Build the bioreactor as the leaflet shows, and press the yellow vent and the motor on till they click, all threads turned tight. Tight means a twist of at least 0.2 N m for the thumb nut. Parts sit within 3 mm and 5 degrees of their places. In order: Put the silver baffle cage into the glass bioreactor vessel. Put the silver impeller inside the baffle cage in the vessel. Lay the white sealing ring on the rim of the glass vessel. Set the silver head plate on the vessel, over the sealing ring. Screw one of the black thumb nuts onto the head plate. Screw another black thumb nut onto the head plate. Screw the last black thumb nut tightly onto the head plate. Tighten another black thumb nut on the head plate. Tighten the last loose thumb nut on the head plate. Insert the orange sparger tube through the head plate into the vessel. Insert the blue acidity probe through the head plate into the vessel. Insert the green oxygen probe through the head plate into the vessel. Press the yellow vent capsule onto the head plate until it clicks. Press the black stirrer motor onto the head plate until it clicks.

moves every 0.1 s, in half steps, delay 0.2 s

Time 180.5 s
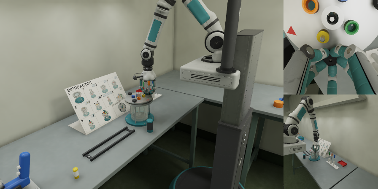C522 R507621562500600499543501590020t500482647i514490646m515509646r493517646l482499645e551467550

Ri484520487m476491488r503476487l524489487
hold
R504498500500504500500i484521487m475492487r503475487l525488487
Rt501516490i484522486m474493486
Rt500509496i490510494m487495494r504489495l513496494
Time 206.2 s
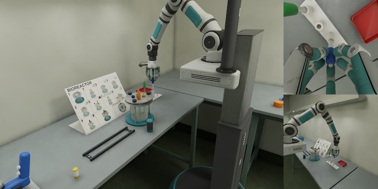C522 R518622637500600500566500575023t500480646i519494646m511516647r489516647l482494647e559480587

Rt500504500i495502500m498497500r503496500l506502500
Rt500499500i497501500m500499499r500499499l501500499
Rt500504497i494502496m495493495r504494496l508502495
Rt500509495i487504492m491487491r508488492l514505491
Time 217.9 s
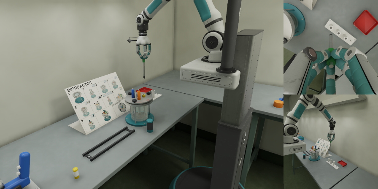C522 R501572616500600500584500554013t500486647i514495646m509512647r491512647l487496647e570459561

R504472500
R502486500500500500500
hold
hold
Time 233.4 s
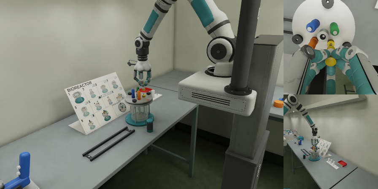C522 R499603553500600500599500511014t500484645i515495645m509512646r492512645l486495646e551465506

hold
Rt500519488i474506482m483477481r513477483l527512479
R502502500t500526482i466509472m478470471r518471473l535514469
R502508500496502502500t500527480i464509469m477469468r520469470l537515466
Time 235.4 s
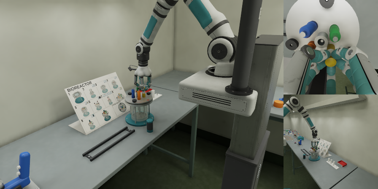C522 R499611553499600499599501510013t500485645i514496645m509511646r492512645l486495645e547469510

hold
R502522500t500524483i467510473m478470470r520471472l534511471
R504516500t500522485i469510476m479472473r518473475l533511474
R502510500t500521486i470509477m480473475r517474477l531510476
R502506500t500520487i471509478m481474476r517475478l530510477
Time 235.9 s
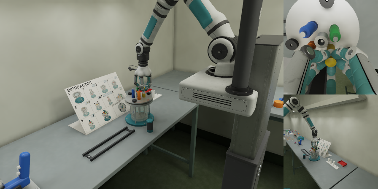C522 R499611553499600499599501510013t500485645i515496645m509511646r493512645l486495645e547469510

R502502500i472508479m481475477r516476479
R502500500t500519488i473508480m482475478r516476480l529510478
Rm482476479
Ri474508481r516477480l528509479
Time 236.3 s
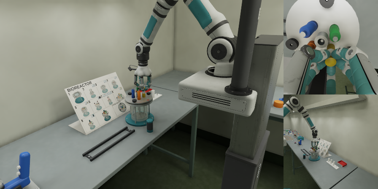C522 R499610553499600499599501510014t500485645i515496645m509511646r492512645l486495646e548469510

R502500500
hold
Rt500514492i480506487m486481486r512482487l522507486
Rt500505497i493502496m495493496r504493496l508503496
R502502500t500499500i499500500m500500499r500501500l500500499
R502502500i500500499m500500499l500500499
R502500500i500500499m500500499r500500499l500500499
R504498500t500499500i501500500m501500500r500500499l500500499
R504492498t500497500i503499500m502502500r499502500l498499500
R504476498500498500500t500492500i507497500m505507500r495506500l492497500
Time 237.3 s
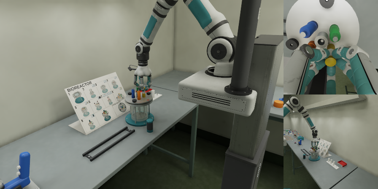C522 R499610553499600499599501510018t500483646i517495645m510513646r491514646l484495646e548469510

R503460494500492500500t500488500i511496500m507510500r493509500l488496500
R505454474500472500500t500487501i512496501m507511500r491510501l487496500
R509458455500448500500t500488501i512496502m507511501r492510501l488496501
R512474437500426500500i509497501r494508501l491497501
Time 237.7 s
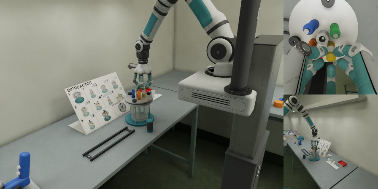C522 R499606552499600499599501513032t500475646i522493645m514519646r487519645l478492646e550467508

R512494427500414500500
R512520425500410500500m502502500
R512542425500408500500r499501500l499500500
R514562423500408500500
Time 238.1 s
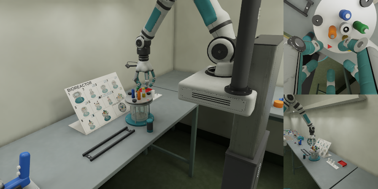C522 R501600539500600499581501559056t500463647i534489647m521529647r479529647l466489647e554461499

R514574423500410500500
R514580427500414502500
R513582433500420502500
R512578445500434500500
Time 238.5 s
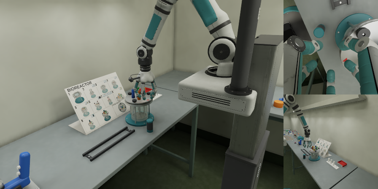C522 R503613523501600500525500597058t500463647i535489647m522530647r478530647l465489647e548463496

R508570457500448500500
R507556467498460500500
R507540475498470500500
R505520486500484502500
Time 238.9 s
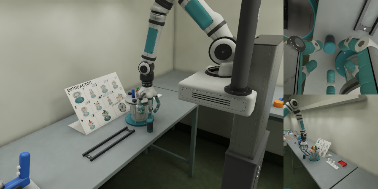C522 R505630510501600500474500597058t500463647i535489647m522530647r478530647l465489647e535471496

R504506496
hold
hold
R502498500
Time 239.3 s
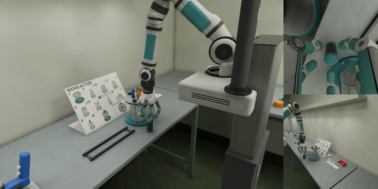C522 R505636507500600500460500592058t500463647i535489647m522530647r478530647l465489647e531475497

hold
R503504508m499499500r500499500l501500500
R506514523t500506498i492502497m494493497r505493497l509503497
R509522531t500502500i499500500m499499500r501499500l502501500
R507526531t500503499i495501499m497496499r503496499l505502499
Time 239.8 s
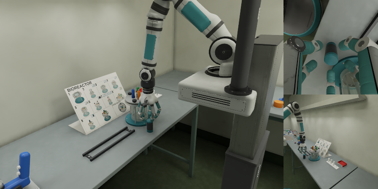C522 R505636508500600500461500592058t500463647i535489647m522530647r478530647l465489647e531476497

R506526523t500510497i487504495m492488495r508488495l513504495
R505524513t500499501i501500501m501501501r499501501l498499501
R504522504
R504520500t500494502
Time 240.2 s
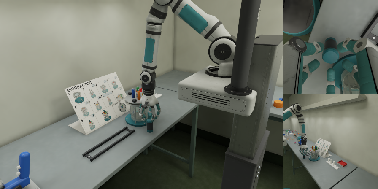C522 R506643514500600500461500592038t500471644i525491643m515521644r485521644l475492644e528482503

R504516500
Rm501502500
hold
hold
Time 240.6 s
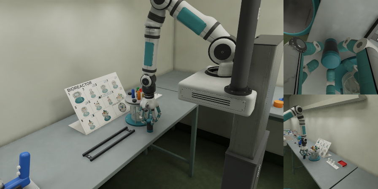C522 R507647514500600500461500592052t500466647i532490646m520527647r480527647l468489647e526484505

Rt500503500i497501500m498497500r502497500l504501500
Rt500505500i495501500m497496500r503496500l505502500
Rt500505500m497496500r503496500l505502500
Rt500505500i495502500m497496500r503496500l505502500
Rt500505500i495502500m497496500r503496500l505502500
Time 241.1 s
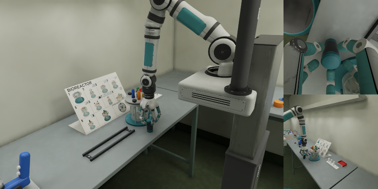C522 R507647514500600500461500592048t500468647i531490647m519526647r481526647l470490647e526484505

Rt500505500i495502500m497496500r503496500l506502500
Rt500505500i495502500m497496500r503496500l506502500
Rt500501500i499500500m497496500r503496500l501500500
Rt500504498i494502497m497495497r504495497l507502496
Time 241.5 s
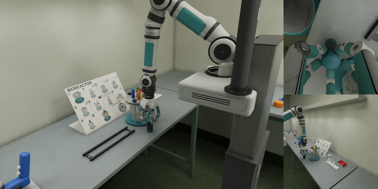C522 R507647514500600500461500592036t500474647i525492647m515521647r484521647l475492647e526484505

Rt500512494i483505491m490486491r510486491l518506490
Rt500520489i473509484m484478484r516478483l528509483
Rt500521488i471510482m483477482r517476482l530510481
R502490500m483477482
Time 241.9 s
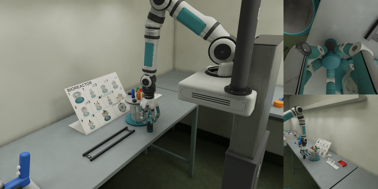C522 R507647514500600500461500592031t500477646i523492646m514519646r486519646l478493646e526485505

R502474500l528510482
R502452502
R501432508
R497416514
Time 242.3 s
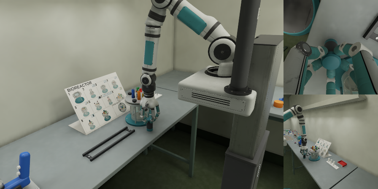C522 R506644514500600500461500592031t500477646i523492646m514519646r486519646l478493646e527483504

R494404519
R494398523
R491398525
R489400529
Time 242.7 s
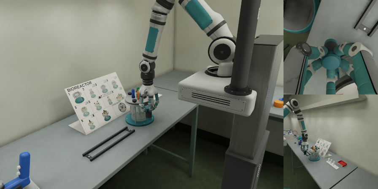C522 R505625517500600500461500592031t500477646i523492646m514519646r486519646l478493646e538470499

R489400533
R486404541
R483410551
R478418562
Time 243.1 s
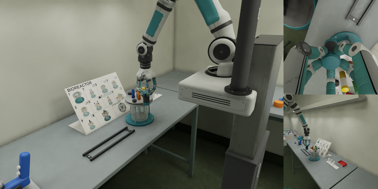C522 R502601525500600500461500592031t500477646i523492646m514519646r486519646l478493646e556458493

R473428570i473510482m484476482r516476482
R470448575
R470472581
R473500572
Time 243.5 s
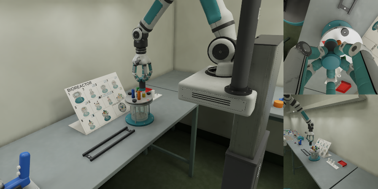C522 R497587538500600500461500592031t500477646i523492646m514519646r486519646l478493646e559457493

R481528550
R491540527
R499536510
R504522500
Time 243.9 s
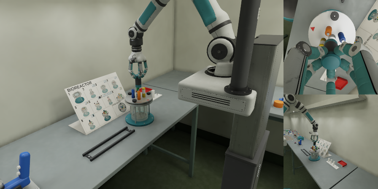C522 R491590551501600499461501592031t500477646i523492646m514519646r486519646l478493646e553462501

R504510498
hold
Rt500519489m485476482r515475482l528511482
hold
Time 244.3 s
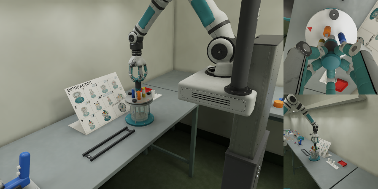C522 R491595552500600500461500592031t500477646i523492646m514519646r486519646l478493646e551464504

R502500500t500526483i465513473m479469473r520468472l536513472
R502506500t500528482i463513471m478467471r522467470l538514470
R502510500500500502500i463514470m478467470r522467469l538514469
R502514498
R504516498
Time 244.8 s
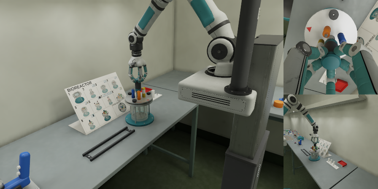C522 R491596552500600500461500592030t500477645i522493646m513519646r486519646l478493646e550465504

R504518500
R504516500
R502516500
R502514500
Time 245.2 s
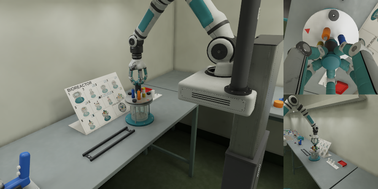C522 R491600552500600500461500592030t500477645i522493646m513519646r486519646l478493646e548466505

R502510500
R504508500
R504508500
R504508500
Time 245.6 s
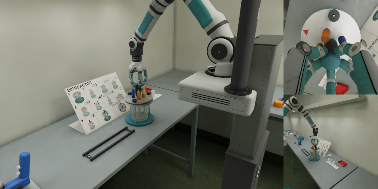C522 R491603552500600500461500592030t500477645i522493646m513519646r486519646l478493646e547468507

R502512500
R502516500
R504520498m479466470r521466470l537515470
R504524498t500528481i462512470m477468470r523468470l538513469
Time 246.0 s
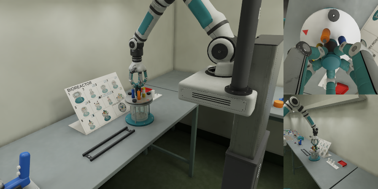C522 R491604552499600500461500592030t500478645i522493645m513519646r487519646l478493646e546468507

R504528498
R504530498
hold
hold
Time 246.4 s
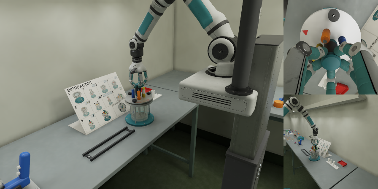C522 R491604552499600500461499592030t500478645i522492645m513519645r487519645l479493645e546468507

R502520500t500525485i465512475m479470475r521470475l535512474
R502514500t500523486i467511477m480472477r520472477l533511477
R502510500t500522487i469511479m481473479r519473479l532511478
R502504500t500521488i470510480m482474480r518474480l531510479
R504502500i471510481m482475481r518475481l530510480
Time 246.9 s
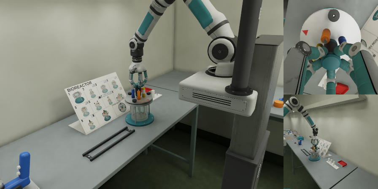C522 R491604552499600500461499592030t500478645i522492645m513519645r487519645l478493646e546468507

R504500498m483475481
Rt500520489i472510482m483476482r517476482l529510481
hold
hold
